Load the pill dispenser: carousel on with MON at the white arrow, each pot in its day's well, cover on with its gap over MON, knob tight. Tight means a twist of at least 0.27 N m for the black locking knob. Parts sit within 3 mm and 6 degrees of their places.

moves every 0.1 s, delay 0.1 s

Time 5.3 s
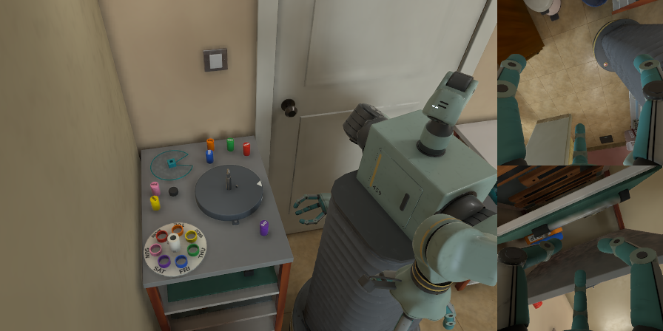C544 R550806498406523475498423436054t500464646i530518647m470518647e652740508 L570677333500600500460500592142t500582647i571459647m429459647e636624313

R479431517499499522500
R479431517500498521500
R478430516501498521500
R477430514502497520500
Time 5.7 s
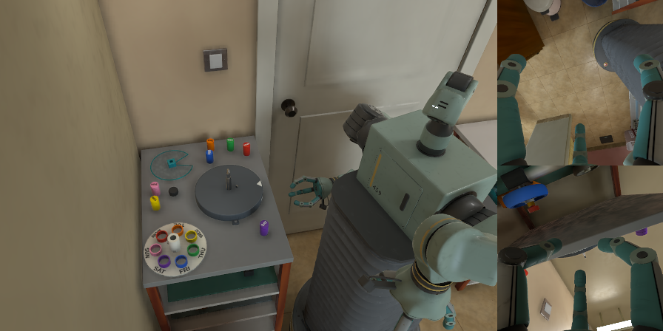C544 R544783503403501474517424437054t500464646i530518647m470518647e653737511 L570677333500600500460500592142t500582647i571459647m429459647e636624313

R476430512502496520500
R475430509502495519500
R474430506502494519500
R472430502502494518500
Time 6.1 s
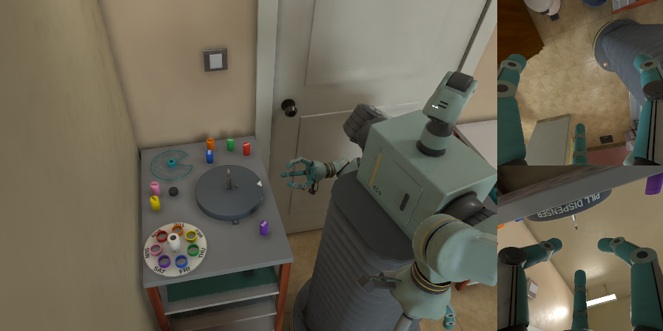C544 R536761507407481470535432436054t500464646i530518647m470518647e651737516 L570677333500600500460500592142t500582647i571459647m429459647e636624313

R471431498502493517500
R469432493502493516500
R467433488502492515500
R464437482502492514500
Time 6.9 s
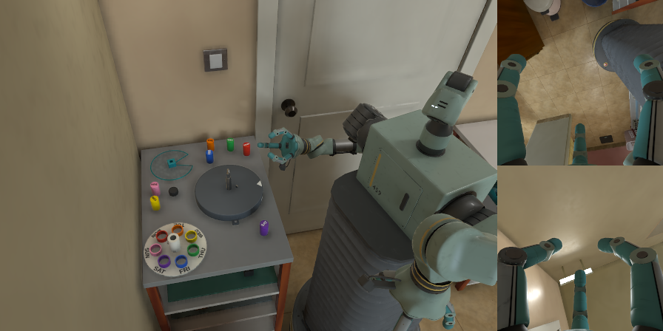C544 R515720500423455454564450442054t500464646i530518647m470518647e630745532 L569677333500600500460500592142t500582647i571459647m429459647e636624313

R447469458501494498500
R446477456502495494500
R446483454504496492500
R446490452506497489500
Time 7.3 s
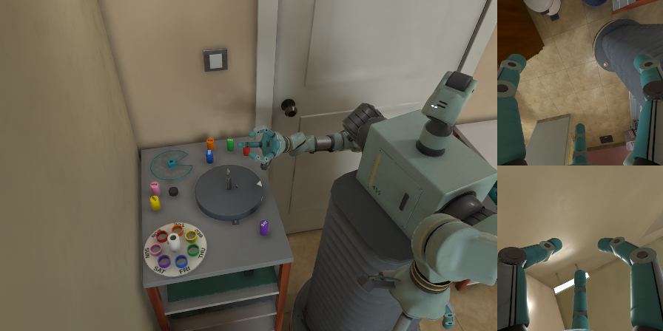C544 R498709487427456448568451446054t500464646i530518647m470518647e606750541 L569677333500600500460500592142t500582647i571459647m429459647e636624313

R445495451508498487500
R445502451510500484500
R446507452513501483500
R450513455515502481500
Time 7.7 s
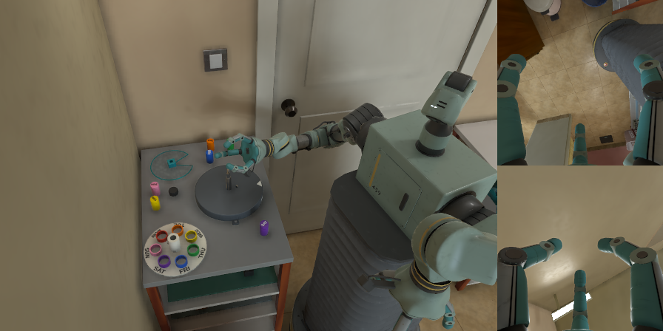C544 R480707471424468443563446445054t500464646i530518647m470518647e578748545 L569677333500600500460500592142t500582647i571459647m429459647e637624313

R454517460517502481500
R461521466518501480500
R467524470518500479500
R474525474517499478500
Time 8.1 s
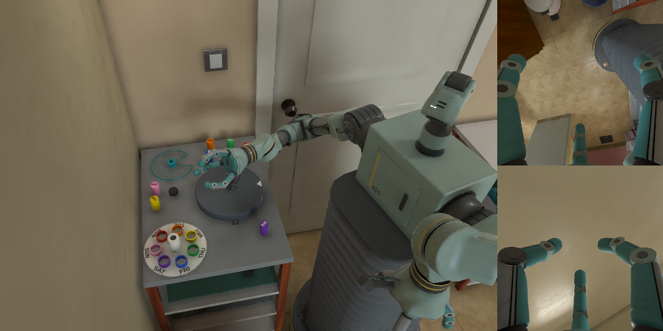C544 R465713457419493442552444435054t500464646i530518647m470518647e552738546 L569677333500600500460500592142t500582647i571459647m429459647e637624313

R480525476515497478500
R485526478513496477500
R489526479512495477500
R490527480511494476500
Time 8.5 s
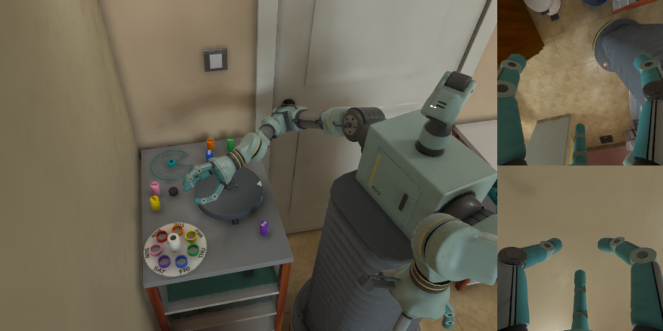C544 R457722449422522441540445427054t500464646i530518647m470518647e535726544 L569677333500600500460500592142t500582647i571459647m429459647e637624313

R489527481510494476500
R488527483510494476500e469487475
R486527484510494476500e469490471
R485526486510493476500e470491469
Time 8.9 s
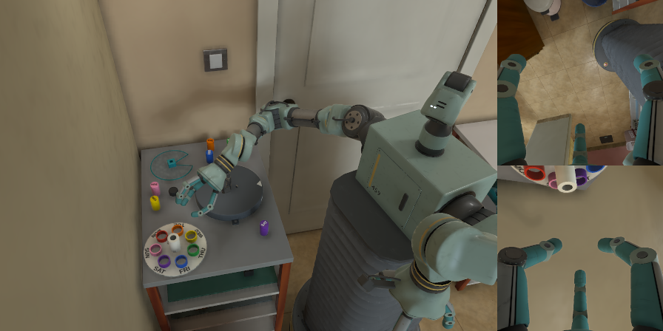C544 R453732443435547441530444422054t500464646i530518647m470518647e524719539 L569677333500600500460500592142t500582647i571459647m429459647e637624313

R483525488510493476500
R482524490510492477500
R481522491510491477500
R481521492510490478500
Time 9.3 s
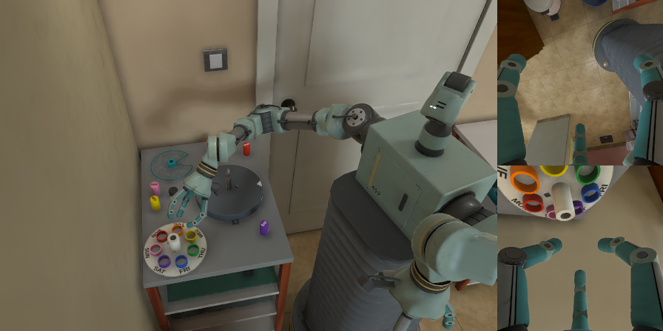C544 R448741439454568443521446418054t500464646i530518647m470518647e515716529 L569677333500600500460500592142t500582647i571459647m429459647e637624313

R482519494510489479500
R485517496509488480500
R489514498507488482500
R493510499505489485500
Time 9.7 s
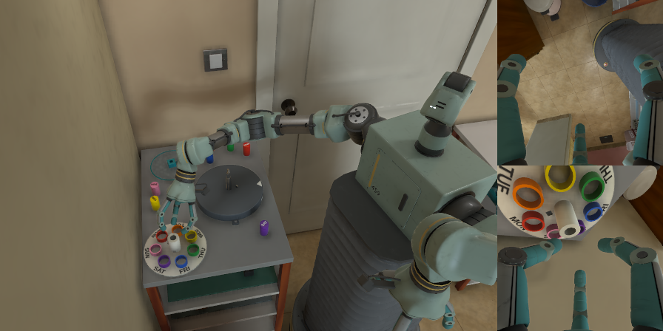C544 R442749438478582447519451415054t500464646i530518647m470518647e506713516 L569677333500600500460500592142t500582647i571459647m429459647e637624313

R496506500503491489500
hold
R500501500501497497500
R501499500
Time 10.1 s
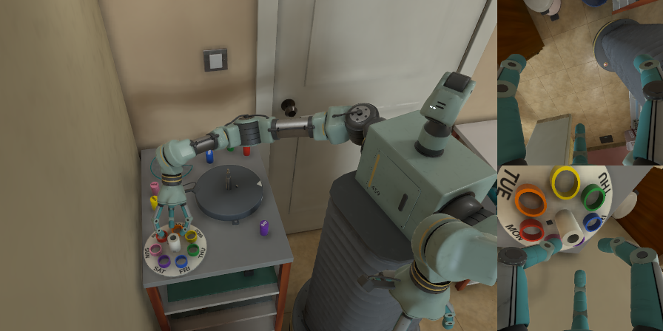C544 R441752437496586450521451415054t500464646i530518647m470518647e501710506 L569677333500600500460500592142t500582647i571459647m429459647e637624313

hold
hold
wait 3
R502497501
hold
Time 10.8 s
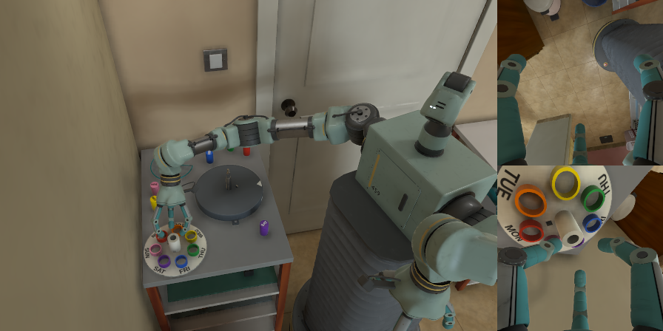C544 R440752437497587450521452415054t500464646i530518647m470518647e501709505 L569677333500600500460500592142t500582647i571459647m429459647e637624313

hold
R502498501
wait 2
R501506500
R500513500
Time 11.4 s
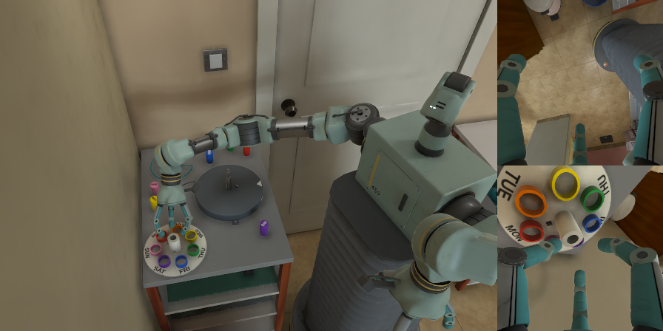C544 R441752437497587450521452415054t500464646i530518647m470518647e501709505 L569677333500600500460500592142t500582647i571459647m429459647e637624313

R500523500
R500529500t500503500i497498500m503498500
R501530500t500504499i494497498m506497498
R501526500t500502500i498499500m502499500
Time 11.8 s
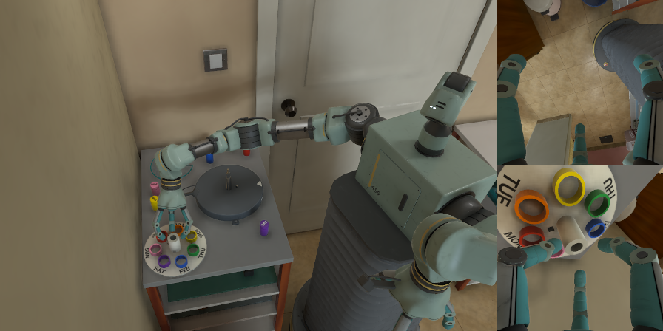C544 R440758437497587450522452415053t500465646i530517647m470517647e502712504 L569677333500600500460500592142t500582647i571459647m429459647e637624313

R501516501t500504499i494497498m506497498
R501508501t500509498i488493496m512493496
Rt500500501i502501501m498501501
Rt500500502i503502502m496502502
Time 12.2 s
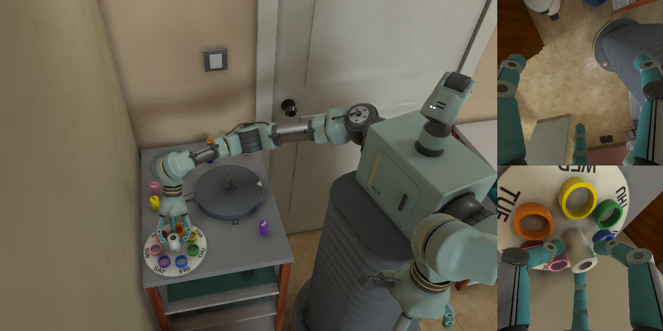C544 R440765437497587450521452415038t500471645i523513645m477513645e503716503 L569677333500600500460500592142t500582647i571459647m429459647e637624313

Rt500500501i499500501m501500501
R501499500t500509497i488493496m512493496
Rt500515494i480489491m520488491
Rt500500501i501500500m500500501
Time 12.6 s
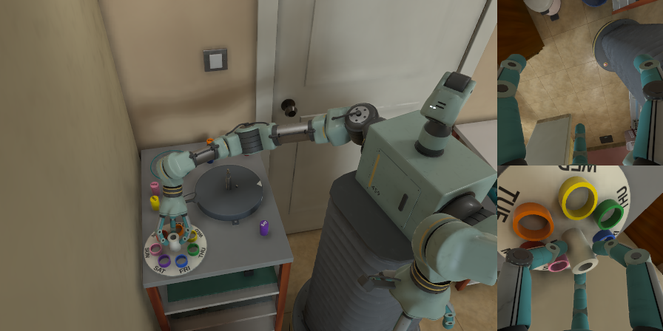C544 R440765437497587450521452415036t500473646i522513646m478513646e503716503 L569677333500600500460500592142t500582647i571459647m429459647e637624313

Rt500505499i494497498m507497498
Rt500511496i486492494m514493494
Rt500515494i481489491m519489490
hold
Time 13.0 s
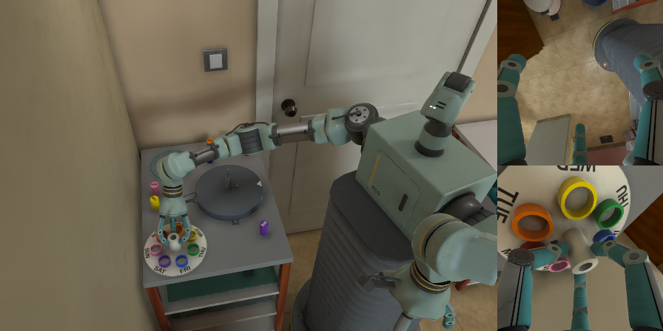C544 R440765437497587450521452415033t500475646i521512645m479512646e503716503 L569677333500600500460500592142t500582647i571459647m429459647e637624313

hold
R502490501500501500500
R502482501500502500500
R502472502502506498500
R503467503504512496500
